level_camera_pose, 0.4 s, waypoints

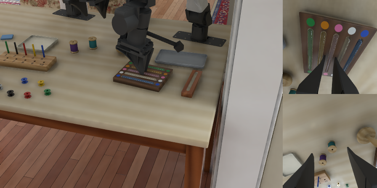R -177 470 1222, 1 100 -10, 90 -5 -43, 75. L -3 557 963, -19 98 9, -42 0 -91, 21. Camera 1366, -1 56 83, 100 2 0
R456617556501600490590495457075 L499639491481598509458500409021

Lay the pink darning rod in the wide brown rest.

L499639491481598509458500409025
